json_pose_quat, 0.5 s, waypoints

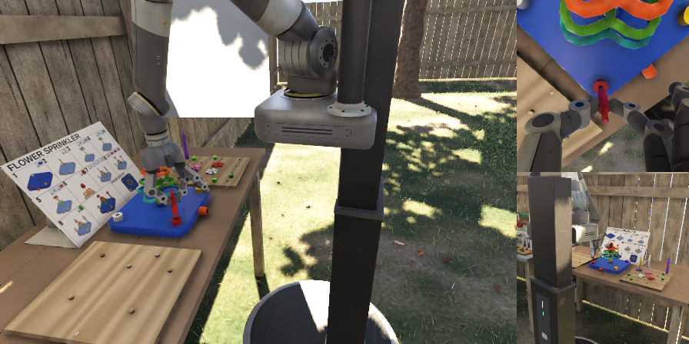R 422 179 110, -2 -3 -100, -57 -82 4, 10, tips 0 -17 175, 30 99 175, 0 17 177, -30 99 175. Base. Camera -104 833 559, 32 -84 -43, -94 -33 -5
{"arm": {"position": [0.422, 0.179, 0.110], "rotation": [0.018, 0.954, -0.301, -0.005], "gripper": 0.010, "thumb": [0.000, -0.017, 0.175], "index": [0.030, 0.099, 0.175], "middle": [0.000, 0.017, 0.177], "ring": [-0.030, 0.099, 0.175]}, "base": [0.000, 0.000, 0.000]}

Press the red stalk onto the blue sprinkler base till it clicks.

{"arm": {"position": [0.424, 0.182, 0.104], "rotation": [0.025, 0.953, -0.301, -0.010], "gripper": 0.000, "thumb": [0.000, 0.009, 0.162], "middle": [0.000, -0.024, 0.154]}}
